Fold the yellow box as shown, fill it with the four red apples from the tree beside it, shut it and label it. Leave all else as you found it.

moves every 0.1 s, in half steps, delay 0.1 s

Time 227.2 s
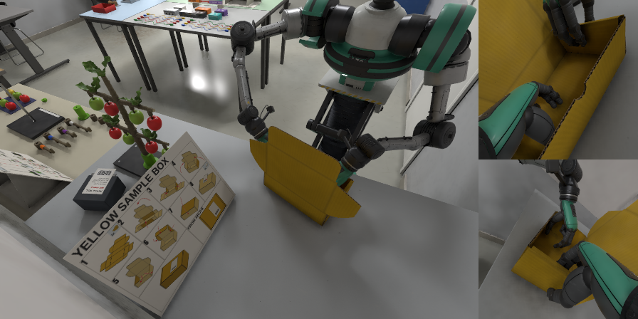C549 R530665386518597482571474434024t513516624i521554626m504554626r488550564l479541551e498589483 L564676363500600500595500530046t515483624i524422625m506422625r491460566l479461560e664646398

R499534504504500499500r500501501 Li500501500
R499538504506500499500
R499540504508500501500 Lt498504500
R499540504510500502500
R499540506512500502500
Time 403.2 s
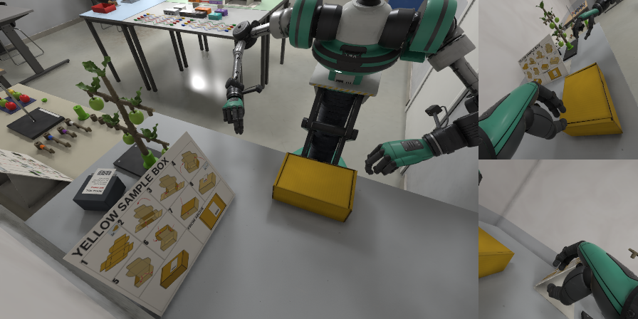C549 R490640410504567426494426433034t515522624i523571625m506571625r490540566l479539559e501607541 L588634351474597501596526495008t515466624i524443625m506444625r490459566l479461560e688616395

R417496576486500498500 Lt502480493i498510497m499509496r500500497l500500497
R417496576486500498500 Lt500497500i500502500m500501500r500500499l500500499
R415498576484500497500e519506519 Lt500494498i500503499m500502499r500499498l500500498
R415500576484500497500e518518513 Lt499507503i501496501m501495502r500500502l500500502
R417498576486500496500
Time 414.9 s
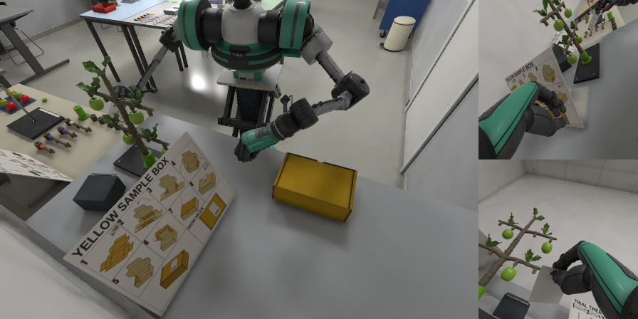C549 R364636458505518402496402482000t513545622i523551625m507555625r490543556l478542551e403614562 L497634368474597498596526507005t515463625i524443625m507444625r490460566l478461560e590616424

R518492515
Rt509529483i495480489m498478485
Rt508522489i496483492m498482488
Rt508521490i496484492m498482489
Rt508521490m499483489
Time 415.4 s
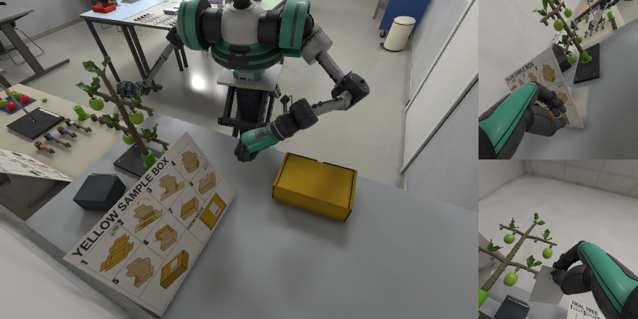C549 R368635461503517401496402483000t514544622i523552625m506555625r490543556l478542551e411613568 L497634368474597498596526507005t515463625i524443625m507444625r490460566l478461560e590616424

R504498501
hold
hold
R500500502
hold
hold
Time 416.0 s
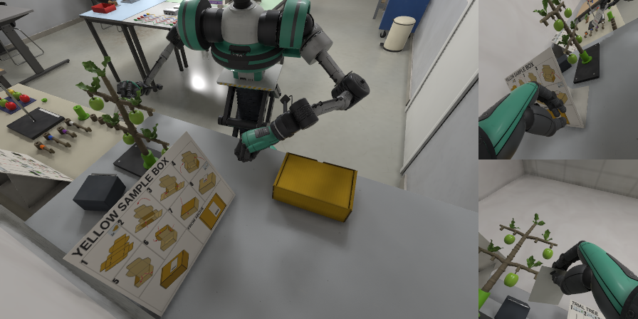C549 R368635461503517401496402483000t514544622i524551625m507555625r490543556l478542551e412613569 L498634368474597498596526507005t515463625i524443625m507444625r490460566l478461560e590616424

B500501500
B499505499
B497512498
B495519498
B493525497
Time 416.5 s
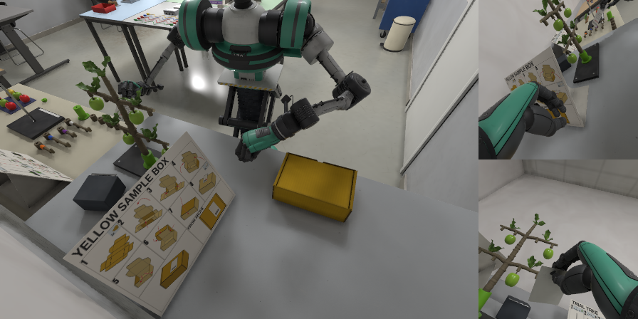C549 R370635462502517401496402483000t514544622i524551625m507555625r490543556l478542551e414613569 L499634368475597498597525507005t515463625i524443625m507444625r490460566l478461560e593616424

B492531496
Rt508521490m498482488 B491537496
B490541495
B489545494
B488549494
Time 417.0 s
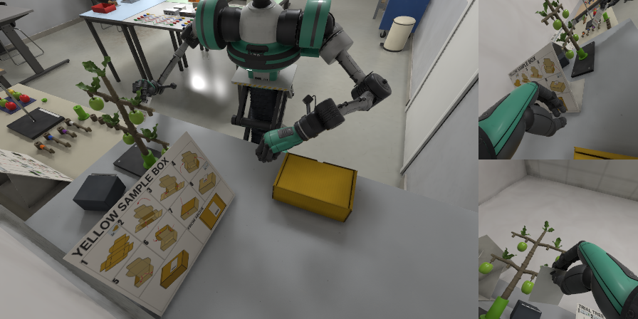C549 R388635462501517401496402483000t514544622i524551625m507555625r490543556l478542551e433613568 L515634366474597498597526505005t515463625i524443625m507444625r490460566l478461560e609616421

B487552494
B487554494
B486555493
B486555493
B487555494
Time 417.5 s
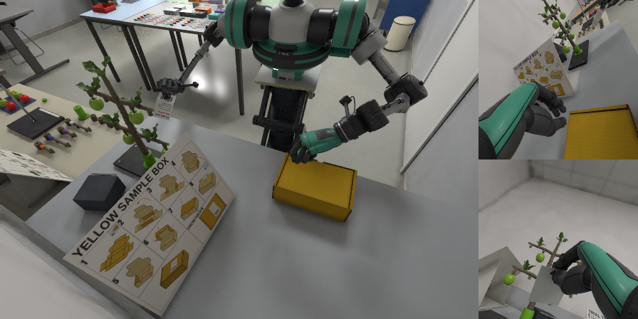C549 R416635462499517401495402483000t514544622i524551625m507555625r490543556l478542551e463613567 L541634363474597499597526503005t515463625i524443625m507444625r490460566l478461560e636616416

B487554494
B487552493
B488549494
B489545495
B490541495
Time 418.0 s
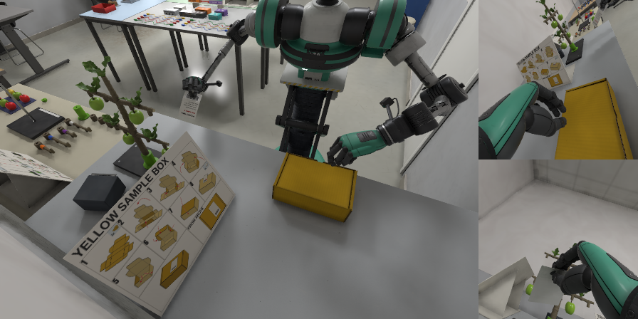C549 R447634461496517402495402483000t514544622i524551625m507555625r490543556l478542551e499613565 L569634359474597499597526501005t515463625i524443625m507444625r490460566l478461560e668616409

Rt509520491 B491536495
B492531496
B493525497
B495519498
B497512499
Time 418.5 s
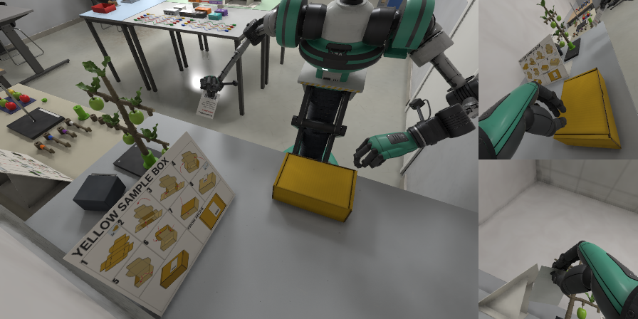C549 R464634461495517402495402483000t515544623i524551625m507554625r490543556l478542551e516613564 L585634357474597500597526499005t515463625i524443625m507444625r490460566l478461560e682616406

R496502499 B499506499
hold
hold
hold
hold
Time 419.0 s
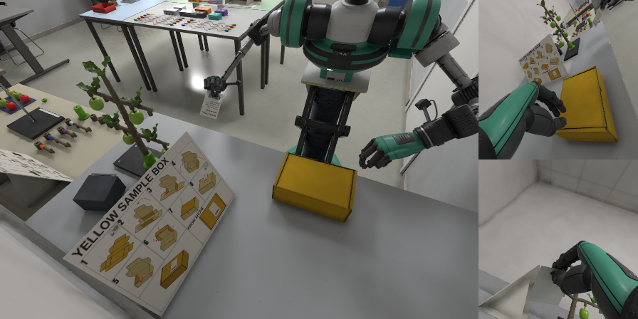C549 R465635461494517402494402483000t515544623i524551625m507554625r490543556l478542551e518613564 L586634357474597500597526499005t515463625i524443625m507444625r490460566l478461560e684616405

hold
Re489484502
Re473466502
Re462456498
R503498496e460458494
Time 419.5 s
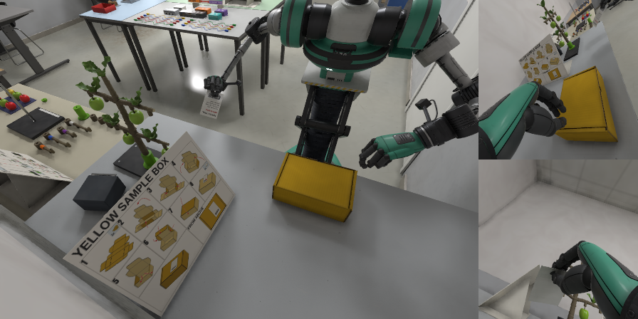C549 R465635461494517402494402483000t515544623i524551625m507554625r490543556l478542551e515609564 L586634357474597500597526499005t515463625i524443625m507444625r490460566l478461560e684616405

R525496468498502498500e494500497
R555498432497504495500e533552497
R570496414497506493500t509522489i495483491m498481487e540568490
R573494410497506493500t509526486i494481490m498479485
R571494412497506493500t510530483i494479488m498477484
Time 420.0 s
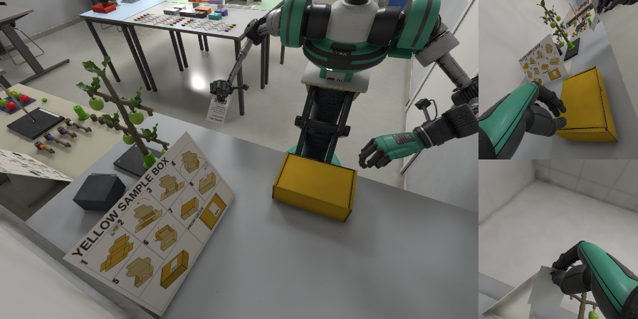C549 R475634449493516401491402485000t515544623i524551625m506554625r490543556l478542551e515613562 L586633357474597500597526499005t515463625i524443625m507444625r490460566l478461560e683615405

R571496412497506493500t510532482i494477488
R571496412497506491500
R571496412497504491500
R573494412499504494500
R575494411499504494500
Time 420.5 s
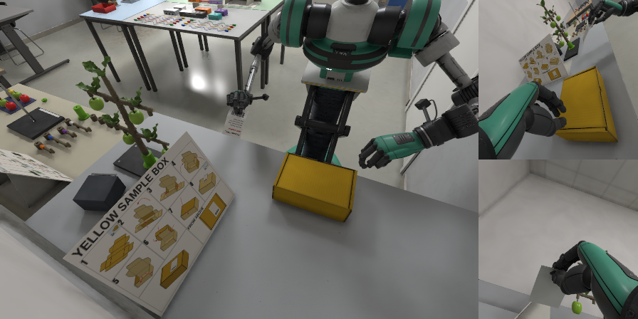C549 R493633425488513402483402489000t515544623i524551626m506553624r490543556l478542551e522631552 L586634357474597500597526499005t515463625i524443625m507444625r490460566l478461560e683615405

R578498415497504493500
R583500422497504493500
R587502425499504494500
R589504427499504494500e563542433 L498500500
R591504427497504493500e560534431 L481506495500502500500
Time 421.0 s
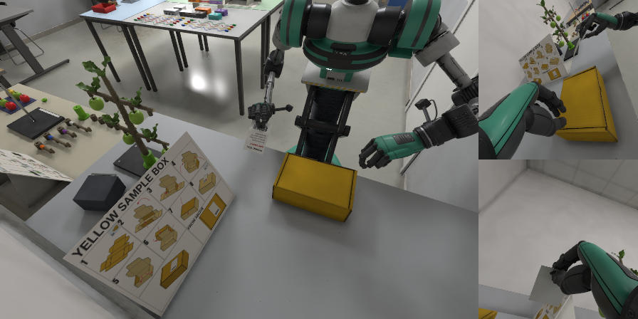C549 R513633403485512402477403492000t515544623i524551626m506553624r490543556l478542551e538648535 L586634357474597500597526499005t515463625i524443625m507444625r490460566l478461560e683615405

R589504427497504493500 L459514487
R589502425499504494500 L448516484500504500500
R589504427499502496500e560510429 L448518484500504500500
R584508441498502498500e526506439 L450518484500504500500
R576516453e498504449 L450518484500504500500
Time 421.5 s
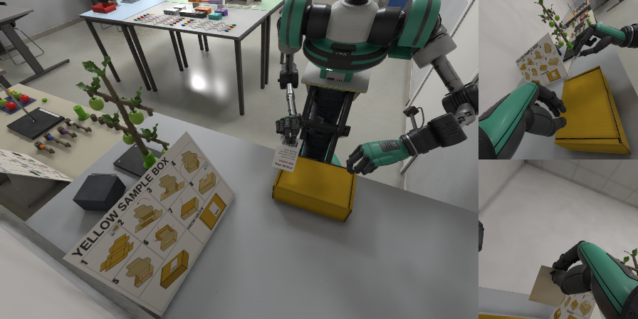C549 R537635383481511402471404495000t515544623i524551626m506553624r490543556l478542551e555654515 L576637354474597501597526496005t515463625i524443625m507444625r490460566l478461560e674618401

R571524459e487504451 L448518484
R567524462500498500500e486504451 L450516484498502502500
R545516475e489502468 L469510491
R518506491e494500487 L488504496500502500500
Rt509529484i494478488m499479486 L500498500
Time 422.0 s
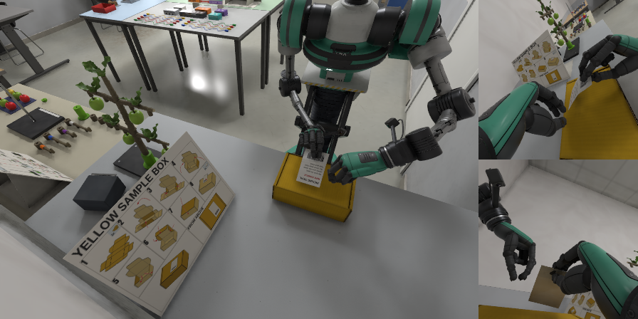C549 R554640372481510402471405496000t515544623i524551626m506553624r490543556l478542551e554655503 L564642350474597502596526493005t515463625i524443625m507444625r490460566l478461560e661619398

Rt508522489i495482490m499482488
Rt508520491i495483491m499484489
hold
R498500500 L500500498
R498500500
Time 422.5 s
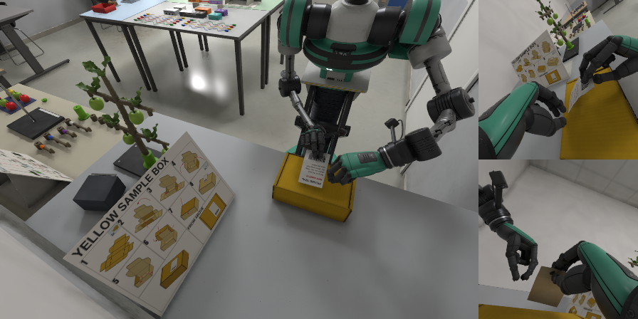C549 R555640372481510402471404496000t516543623i525551625m506553624r490543556l478542551e553655503 L564642350474597502596526493005t515463625i524443625m507444625r490460566l478461560e661618398

hold
L500498500
hold
hold
R494508499503500507500 L467508515
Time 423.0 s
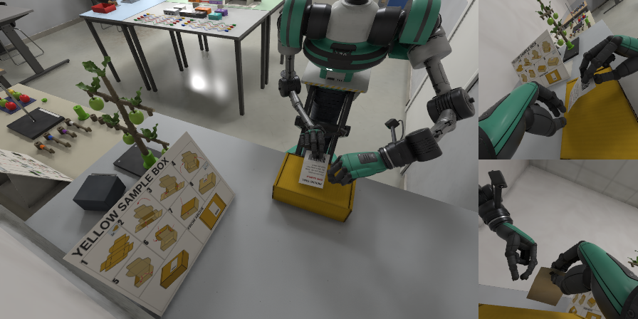C549 R554640372481510402471404496000t516542623i526551625m506553624r490543556l478542551e553655502 L564642350474597502596526493005t515463625i524443625m507444625r490460566l478461560e661618398

R488514500506500515500 L439516527
R488518500 L437518528500498500500
R496518501503500505500 L452516521
R502520502504500499500 L469514515
R503518505507500497500 L482512511
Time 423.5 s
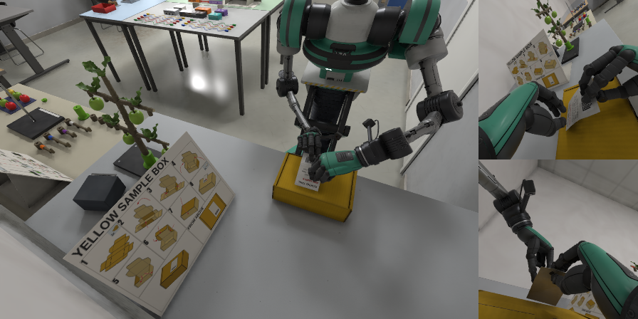C549 R553644372480513403478403492000t516542623i526551625m506553624r490543556l478542551e551655503 L551646355475597502596526494005t515463625i524443625m507444625r490460566l478461560e654620398

R503514505509500497500 L484512510
R501510504509500497500 L485514508
L489526506
R500502502502500498500 L495536503
L500534500
